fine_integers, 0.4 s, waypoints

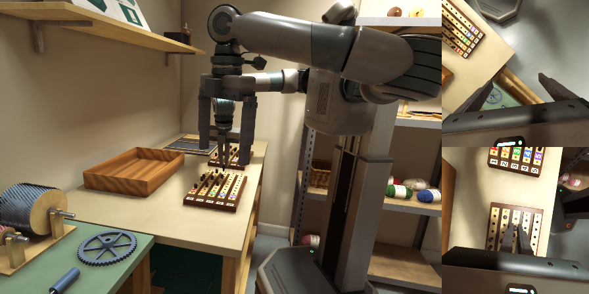R 507 -7 871, -9 -23 -97, -92 38 0, 11. L 603 460 1065, 0 -1 -100, -50 87 0, 128. Base. Camera 708 1022 1229, -17 -95 -26, -99 16 5
50676,-713,87139,16270,-24310,2073,1098,60323,45956,106520,8149,-30312,76,12800,0,0,0

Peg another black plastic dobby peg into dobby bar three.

50697,-719,86071,16341,-24267,2089,702,60326,45968,106509,8001,-30435,59,12800,-2,43,0
